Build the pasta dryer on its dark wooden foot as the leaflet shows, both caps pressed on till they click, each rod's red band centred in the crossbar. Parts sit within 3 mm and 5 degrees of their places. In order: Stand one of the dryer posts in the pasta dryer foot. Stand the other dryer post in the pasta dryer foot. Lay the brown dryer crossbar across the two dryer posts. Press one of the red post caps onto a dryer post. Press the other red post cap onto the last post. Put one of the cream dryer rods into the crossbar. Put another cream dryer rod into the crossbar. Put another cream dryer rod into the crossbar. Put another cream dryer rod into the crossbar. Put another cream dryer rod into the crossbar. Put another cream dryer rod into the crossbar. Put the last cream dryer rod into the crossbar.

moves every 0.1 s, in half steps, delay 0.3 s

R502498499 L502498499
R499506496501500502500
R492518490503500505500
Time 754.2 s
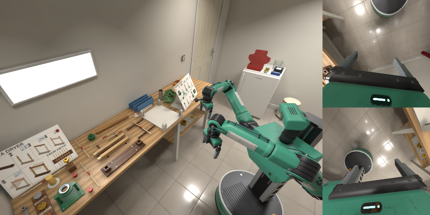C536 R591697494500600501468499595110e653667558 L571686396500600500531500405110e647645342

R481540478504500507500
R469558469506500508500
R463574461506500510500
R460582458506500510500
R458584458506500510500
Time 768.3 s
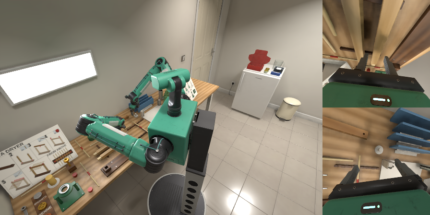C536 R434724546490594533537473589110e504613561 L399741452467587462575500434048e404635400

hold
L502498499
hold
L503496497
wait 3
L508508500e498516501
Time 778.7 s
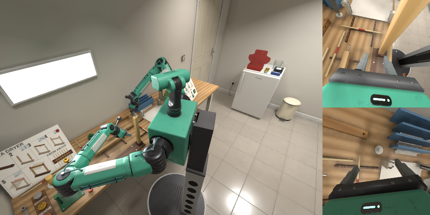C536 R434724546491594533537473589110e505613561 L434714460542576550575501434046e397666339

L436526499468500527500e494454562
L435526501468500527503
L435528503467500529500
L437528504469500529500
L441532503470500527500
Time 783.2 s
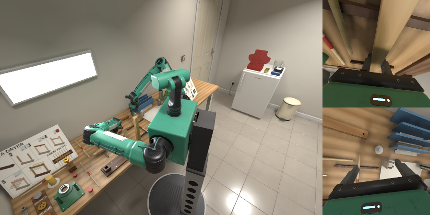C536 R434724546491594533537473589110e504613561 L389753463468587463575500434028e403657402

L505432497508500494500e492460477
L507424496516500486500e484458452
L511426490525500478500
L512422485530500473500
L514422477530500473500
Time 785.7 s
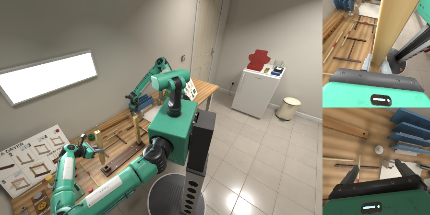C536 R434724546491594533537473589110e505613561 L401702413552559561576501435028e417663298

L503506497505500497500
hold
hold
hold
hold
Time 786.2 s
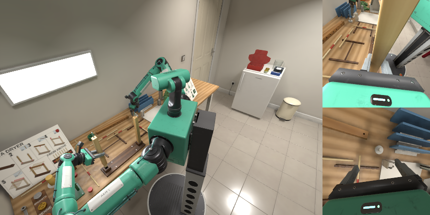C536 R434724546491594533537473589110e504613561 L402706409556550566576501435028e421667294

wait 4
L504498501
hold
L504498501
hold
hold
L502504501501502498500
L502512499
L501514498499502498500
L501514498
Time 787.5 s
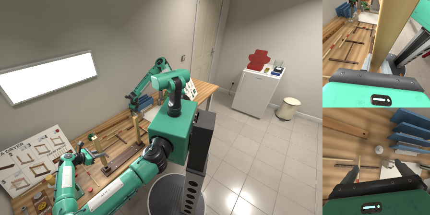C536 R434724546491594533537473589110e504613561 L402706409556550566576502435028e420667294

L502514501
L504516501
L504522501
L502526501
L502528501
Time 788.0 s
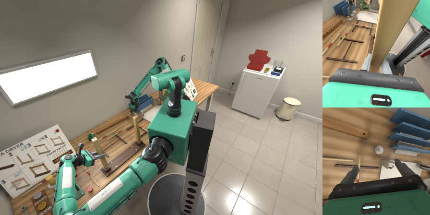C536 R434724546491594533537473589110e504613561 L402709409557550565575500434028e420668295

L502524499
L502514499e497500503
hold
L504504501500500500500
hold
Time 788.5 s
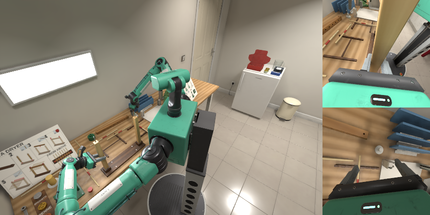C536 R434724546491594533537473589110e504613561 L402716409557550565575500434028e420671296

hold
L502500501
L504498501500500500518
hold
hold
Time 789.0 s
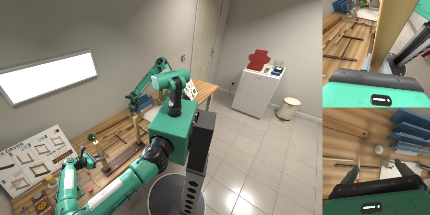C536 R434724546491594533537473589110e504613561 L402716409557550565575500434028e419670296

hold
hold
hold
R507496504498494499500 L494492492
R516492509494488500500 L488486484
R540480527491482502500 L481478476
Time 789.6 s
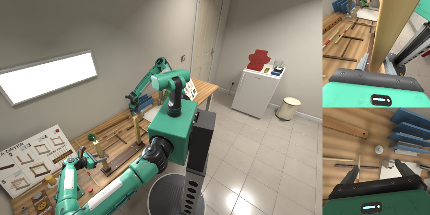C536 R434724546491594533537473589110e504613561 L402716409557549565575500434046e419670296

R563470544490478506493 L481476472
R578466556490476508500 L484478475
R581466559489478510488 L488484482
R567472551491480510500e654572527 L494492492
R553480543493482511500e632588517
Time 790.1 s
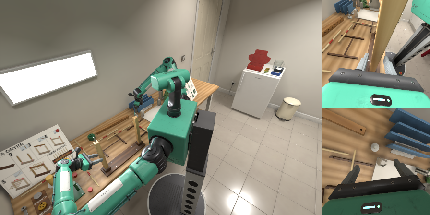C536 R443719553484596525524479595103e521614567 L397712404557549565575500434046e421669294

R545484541495484509490e622612510
R535488532495486509500e598628504 L501500498
R520496520497486510500e566646501
R510498515497486510500e546674490
R512502518497488510500e532656480
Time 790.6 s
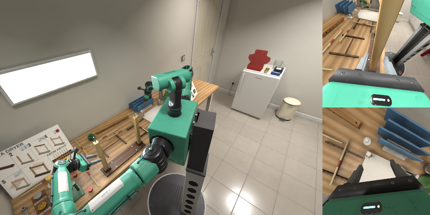C536 R458713565471595514509488599083e561636573 L396711403557549565575500434046e421668293

R506504518497486512491
R495510517495480517500
R474516514496474522491
R452526508498472524500
R436526499498472522490
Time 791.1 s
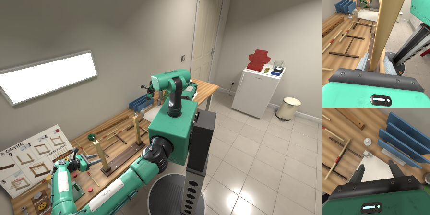C536 R460713570460592506496492600074e574676570 L396711403557550565575500434046e421668293

R427526493499474520500e456516511
R423524487500476516495e440558500
R413524479500474515500e417588492
R400522471501474513500
R396518464500474506500
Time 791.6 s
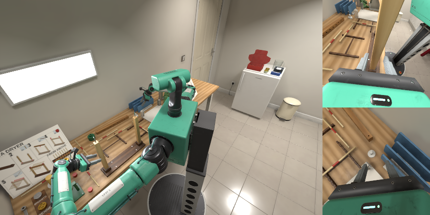C536 R443721570443582490471491595050e567687569 L396711403557550565575500434046e421668293

R396514455501476502500
R400510448504478499500
R402508442503480495500
R406506440504484493500
R411506437503486490500
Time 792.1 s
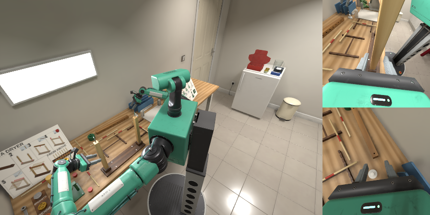C536 R419726563442579478452489587050e544703566 L396711403557550565575500434046e421668293

R415510432504486486500
R417512430504486485500
R424520428504488485500
R429526427504490485500
R440534436504492485500
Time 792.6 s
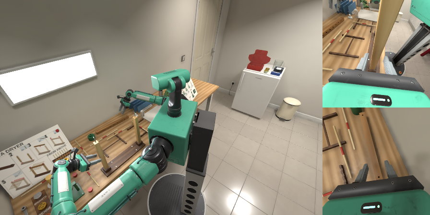C536 R395729547454584472439492579050e513709559 L396711403557550565575500434046e421668293

R454540448502494486500
R472542466500496492500
R488534482
R500522494
R502510501500500500500
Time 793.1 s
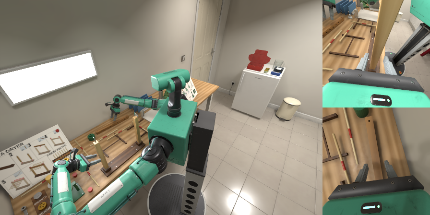C536 R378739530469590471432500573050e487708546 L396711402557549565575500434046e421668293

hold
hold
hold
hold
hold
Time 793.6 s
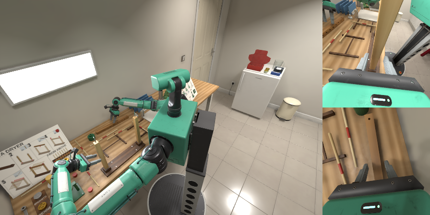C536 R377742529469591471432500573050e486709545 L396711402557549565575500434046e421668293

hold
hold
R504500501
R505500503
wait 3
R501510498
R501522496
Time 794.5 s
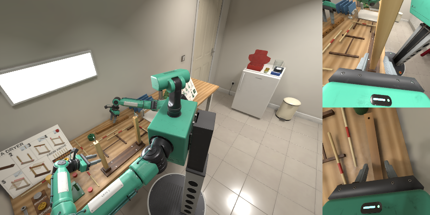C536 R378743530469591471432500573050e487709545 L396711402557549565575500434046e421668293

R503532497
R502534501
R502532501
R504526501
R504514499
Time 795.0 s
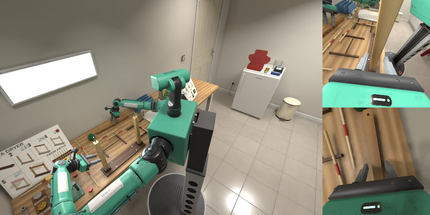C536 R377749529469591471432500573050e487711544 L396711402557549565575500434046e421668293

R502504499
hold
R502498501499500502460
R502498501499500502460
R502498501500500500460
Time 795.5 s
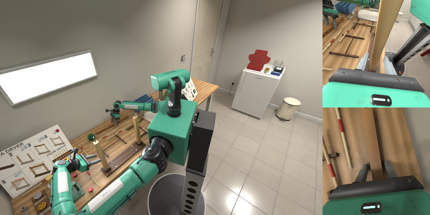C536 R378753529469591471432500573050e487713543 L396711402557549565575500434046e421668293

R502498501500500500470
hold
hold
R502480501
R502460501
R500434500
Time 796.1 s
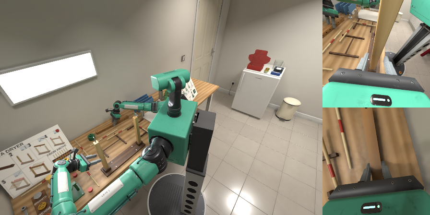C536 R377753529469590470432500573030e488713543 L396711402557549565575500434046e421668293

R503418497
R506402485
R509396473499498502500
R515398459
R520400447499498502500
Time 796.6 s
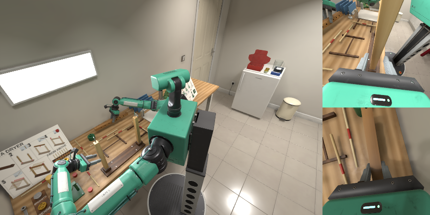C536 R378739528469590471432500573030e486709545 L396711402557549565575500434046e421668293

R524408440500496500500
R528408435
R533414430
R536418427498498501500
R539422425498496501500e477478494
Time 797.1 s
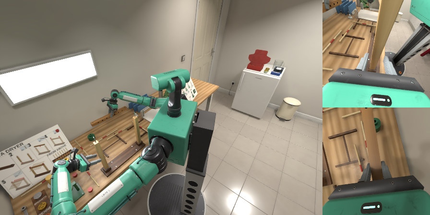C536 R382714516468590471430499572030e483703547 L396711402557549565575500434046e421668293

R541424424e474472495
R542428422500496500500e476456504
R544428421e477442510
R544432421498496499500e477440508
R547434419e474440503
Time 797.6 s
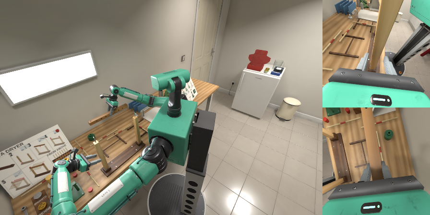C536 R392692495468590470429498570030e477695547 L396711402558549565575500434046e421668293

R547436417498496499500e470440496
R549438418e467434491
R550440416e466432487
R550442414501496498500e464440480
R552444413e463430476
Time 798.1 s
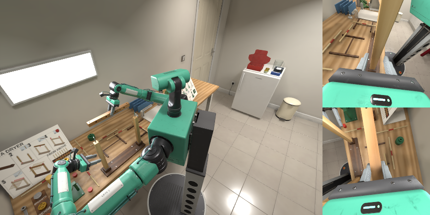C536 R404676474470590469427499568030e470679548 L396711402558549565575500434046e421668293

R552448413498496499500e465432470
R554452413
R554456415498498499500
R547468426
R540480436501496498500
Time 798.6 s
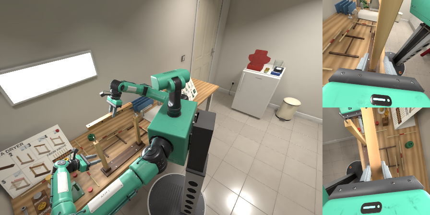C536 R415663453471590469426499567030e463665543 L396711402558549565575500434046e421668293

R530496458
R521506475
R511508490
hold
R504498501
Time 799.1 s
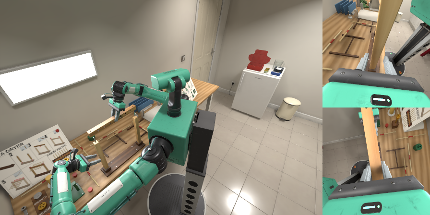C536 R425659436472591469425499566030e454657532 L396711402557549565575500434046e421668293

hold
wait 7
R505502503498500501500
R509508506496500501500
R507512506
R505514503
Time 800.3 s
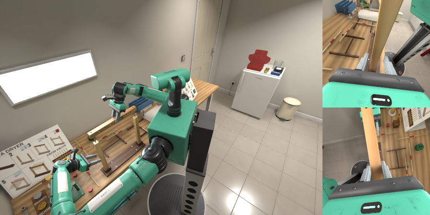C536 R425660436472591469424500565030e454658531 L396711402557549565575500434046e421668293

R504516499
R504518499
R504524501
R503528503
R503532503
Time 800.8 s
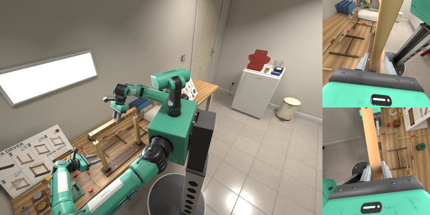C536 R426663436472590467424501565030e455661532 L396711402557549565575500434046e421668293

R504532501
R504528501
R504524501
R504514501
R504504501
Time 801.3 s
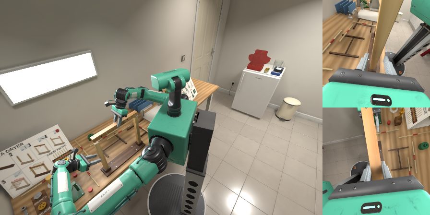C536 R426672436472590467424501565030e457668534 L396711402557549565575500434046e421668293

hold
hold
R504500501
R504498501500500500520
hold
R504498501
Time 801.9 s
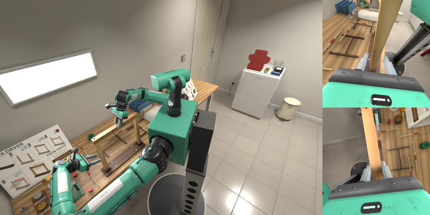C536 R426675436472590467425500566030e457668534 L396711402557549565575500434046e421668293

hold
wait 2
R504482501 L496500499495498503500
R501464504 L484506498490494506500
R489448518 L463516492483488508500
R472448534 L443526489478484511503
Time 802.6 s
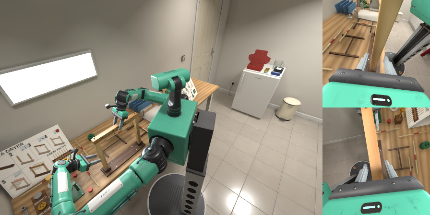C536 R426675436472590467425500566050e457668534 L396711402557549565575500434046e421668293

R452466555 L426536490474480514500
R435488572498500499500 L417542492473478516500
R426500582 L411546493471478515500e470490533
R427506580 L411548491472480513500
R428510576 L415548494472480513500
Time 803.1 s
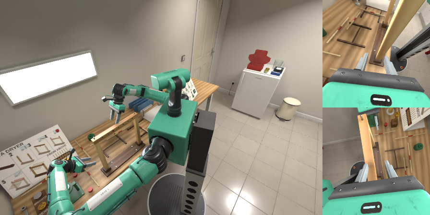C536 R418664444472590467424501566050e459664538 L382718400544566561583496445049e418666297

R425510577 L417552494469478514500
R431512573 L422552498469480514500
R437512564 L430550498471480515500
R452512549 L444544499475482514500
R467508530 L457536499480486513500
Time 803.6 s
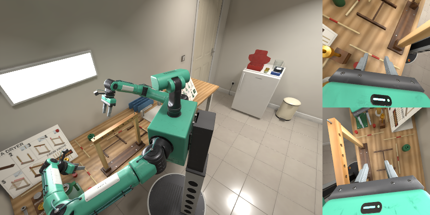C536 R400666463473590466424502565050e463666543 L361730398527582550592494461049e411665305

R486502513 L471528499483488510500e480496534
R499498504 L482522499487490509500e484494527
L490516499490492506500
L496510501493494504500
L500506500495496503500
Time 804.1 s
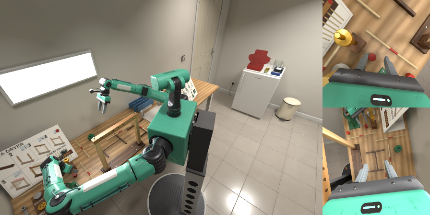C536 R388669473473590466424502565050e464667544 L346742398511594534597498476049e405664316

hold
L502498501
hold
hold
hold
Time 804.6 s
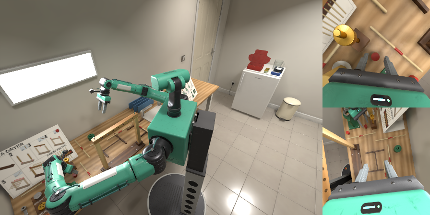C536 R389669474472590466425501566050e464667544 L344744398507595530598500480049e404664317

hold
L504510501499500502500
L504522501
L502532501499498502500
L502532501
L504530501
L504524501
L502514501
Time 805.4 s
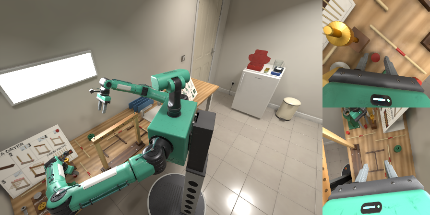C536 R389669474472590466425501566050e464667544 L345749398506595530598500480049e404666317

hold
hold
L504498501500500500460
L504498501500500500460
L502498501500500500460
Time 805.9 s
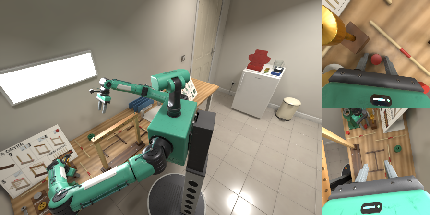C536 R388669473472590466425501566050e464667544 L345754398505595530598501481049e404669318

L502496501500500500471
hold
hold
hold
hold
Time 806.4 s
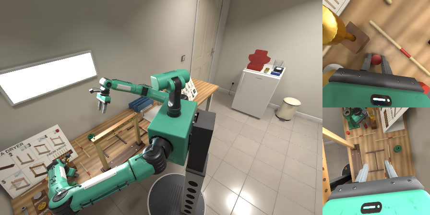C536 R389669474472590466425501566050e464667544 L345754398506595530598500480029e404669318

hold
L502480501
L502460501499502502500
L502438499499506502500e499472496
L503422495498512499500e499464498
L507404489496518501500
L516396486493524502500
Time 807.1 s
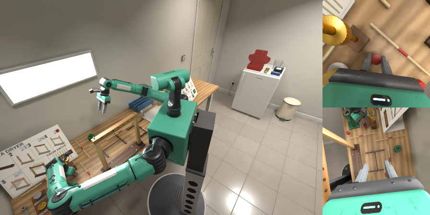C536 R388669473472590466425501566050e464667544 L344749397505595530598501480029e404668317

L528396487494524500500
L539396494496524499500
L549398501498522499500e507458488
L555404502498518499500
L559402505499516498500
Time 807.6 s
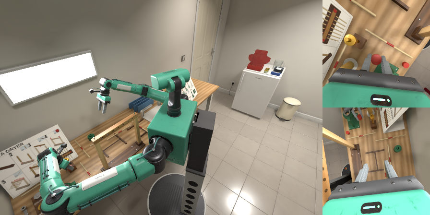C536 R388669474472590466425501566050e464667544 L348725394509596525593501463029e406657313

L561406510499514498500
L565406513501514498500
L567408514501514498500e511466490
L567412514501512498500
L570410517501512498500
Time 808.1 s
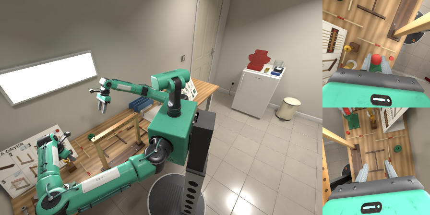C536 R389669473472590466425501566050e464667544 L362700396513597522586500449029e410648307

L571412519503512497500
L570416519503510497500
L571416519503510497500
L571422521502508499500e502468507
L563436519502508499500e502470507
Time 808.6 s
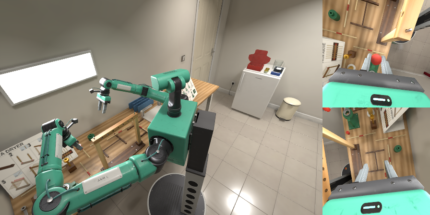C536 R389669474472590466425501566050e464667544 L379677399516596522580500440029e413640305

L554452516502506499500
L540474513503504497500
L528488510
R502498501502500501500 L517496507501502498500
L510498503
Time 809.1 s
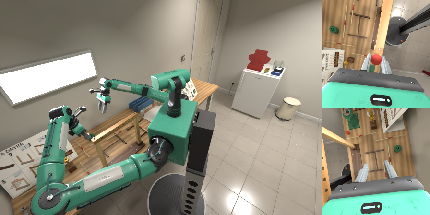C536 R389669474472590466425501566050e464667544 L395660404519595523576501434029e414633305

hold
hold
hold
hold
hold
L509502506
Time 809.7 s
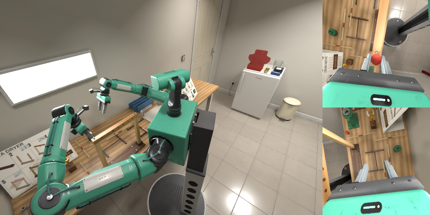C536 R388669474472590467425501566050e464667544 L397660404520595523575500434029e414633305

L513506514499500502500
L516508517
L515508514
L510510509
L505512503
L502512501
L502514501
